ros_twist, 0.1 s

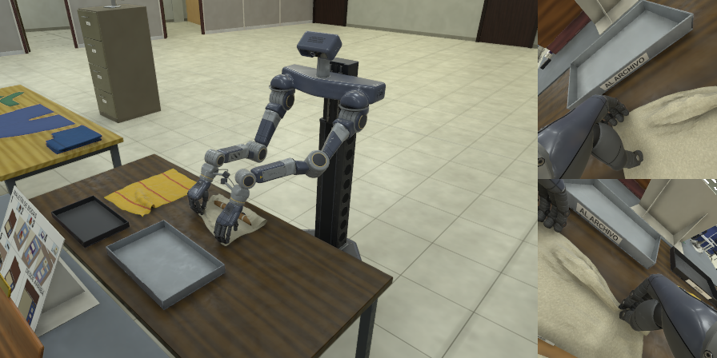R 694 -116 15, 0 4 -100, 100 2 0, 0, tips 15 42 124, 22 51 126, 4 49 125, -13 47 122, -28 49 109. L 724 96 19, -13 -4 -99, -99 -2 13, 64, tips 15 -9 124, 20 -91 124, 4 -85 124, -13 -85 121, -27 -87 109. Base. Camera 1560 1158 990, -62 -62 -48, -70 71 -1

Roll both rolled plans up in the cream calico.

right_twist: {linear: {x: 0.000, y: 0.000, z: 0.000}, angular: {x: 0.00, y: 0.00, z: 0.00}}
right_gripper: {position: 0.000}
right_thumb: {thumb_x: 0.000, thumb_y: 0.000, thumb_z: 0.000}
right_index: {index_x: 0.000, index_y: 0.000, index_z: 0.000}
right_middle: {middle_x: 0.000, middle_y: 0.000, middle_z: 0.000}
right_ring: {ring_x: 0.000, ring_y: 0.000, ring_z: 0.000}
right_little: {little_x: 0.000, little_y: 0.000, little_z: 0.000}
left_twist: {linear: {x: -0.002, y: -0.009, z: 0.002}, angular: {x: 0.00, y: 0.00, z: 0.00}}
left_gripper: {position: 0.063}
left_thumb: {thumb_x: 0.000, thumb_y: 0.000, thumb_z: 0.000}
left_index: {index_x: 0.010, index_y: 0.028, index_z: 0.004}
left_middle: {middle_x: 0.000, middle_y: 0.000, middle_z: 0.000}
left_ring: {ring_x: 0.000, ring_y: 0.000, ring_z: 0.000}
left_little: {little_x: 0.000, little_y: 0.000, little_z: 0.000}
cmd_vel: {linear: {x: 0.000, y: 0.000}, angular: {z: 0.00}}
